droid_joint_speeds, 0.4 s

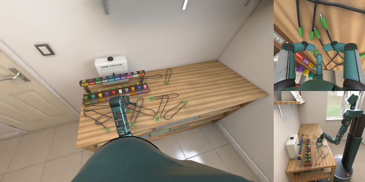R joints -5 12 120 -25 -95 -129, 495 10 51, 21 17 -96, -63 78 0, 25, tips 0 -20 137, 18 10 136, -18 10 137. Torso joints 638. Base. Camera 104 -19 708, 62 -15 -77, -24 -97 0

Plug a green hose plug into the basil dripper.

[-0.14, 0.19, -0.38, -0.08, 0.01, -0.65, 0.83, 0.000, 0.000, 0.000, 0.000, 0.000, 0.000, 0.000, 0.000, 0.000, 0.000, 0.000, 0.000, 0.000]
